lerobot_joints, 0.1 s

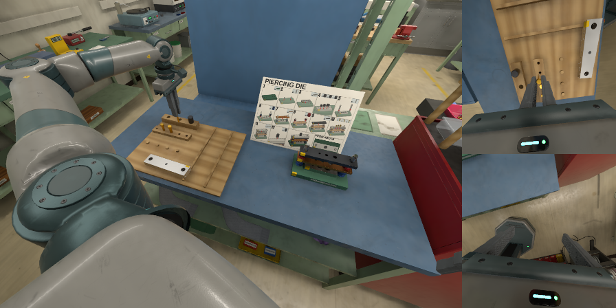R joints 68 54 -49 133 -84 115 -104, 439 -282 233, 0 0 -100, 0 -100 0, 128. L joints 87 90 -88 93 -90 89 -64, 443 685 163, 0 1 -100, -92 -39 0, 13. Torso joints 735. Base. Head 42 48. Camera 112 54 637, 49 44 -75, 67 -74 0
{"right_j1.pos": 67.9, "right_j2.pos": 53.6, "right_j3.pos": -49.4, "right_j4.pos": 133.1, "right_j5.pos": -84.1, "right_j6.pos": 115.2, "right_j7.pos": -103.8, "right_grip.pos": 100, "left_j1.pos": 86.7, "left_j2.pos": 90.0, "left_j3.pos": -87.5, "left_j4.pos": 93.1, "left_j5.pos": -90.4, "left_j6.pos": 89.1, "left_j7.pos": -64.2, "left_grip.pos": 10, "t1.pos": 734.5, "forward.pos": 0.0, "left.pos": 0.0, "turn_left.pos": 0.0, "pan.pos": 42.1, "tilt.pos": 48.4}

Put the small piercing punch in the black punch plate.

{"right_j1.pos": 67.9, "right_j2.pos": 53.6, "right_j3.pos": -49.4, "right_j4.pos": 133.1, "right_j5.pos": -84.1, "right_j6.pos": 115.2, "right_j7.pos": -103.8, "right_grip.pos": 100, "left_j1.pos": 86.6, "left_j2.pos": 85.4, "left_j3.pos": -85.7, "left_j4.pos": 99.7, "left_j5.pos": -90.0, "left_j6.pos": 90.8, "left_j7.pos": -53.1, "left_grip.pos": 0, "t1.pos": 734.5, "forward.pos": 0.0, "left.pos": 0.0, "turn_left.pos": 0.0, "pan.pos": 42.0, "tilt.pos": 48.4}
